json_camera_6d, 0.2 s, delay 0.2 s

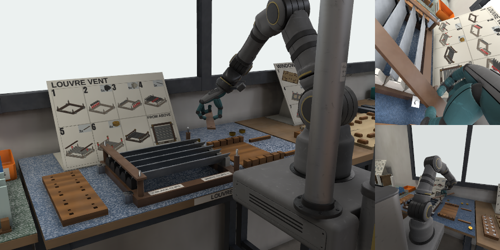R 75 -17 1211, 1 96 27, -100 2 -3, 13, tips 15 21 91, 14 55 92, 5 38 53. Base. Camera 421, -1 -96 -26
{"arm": {"position": [0.075, -0.017, 1.211], "rotation": [0.031, 0.272, -0.962, -0.999, 0.017, -0.027], "gripper": 0.013, "thumb": [0.015, 0.021, 0.091], "index": [0.014, 0.055, 0.092], "middle": [0.005, 0.038, 0.053]}, "base": [0.000, 0.000, 0.000]}

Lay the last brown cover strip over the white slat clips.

{"arm": {"position": [0.073, 0.012, 1.117], "rotation": [0.481, 0.220, -0.849, -0.877, 0.134, -0.462], "gripper": 0.000, "thumb": [0.014, 0.029, 0.087], "index": [0.016, 0.046, 0.088], "middle": [0.005, 0.037, 0.054]}, "base": [0.000, 0.000, 0.000]}
